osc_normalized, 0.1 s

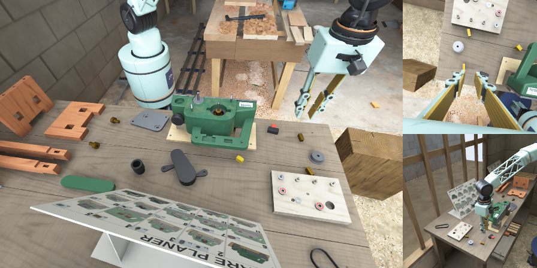R 782 -518 139, -2 1 -100, -100 -5 2, 30. Camera 535 -1018 582, -13 62 -77, 99 16 -4

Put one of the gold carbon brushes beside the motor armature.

[0.031, 0.002, -0.110, 0.000, 0.000, 0.034, 0.66]
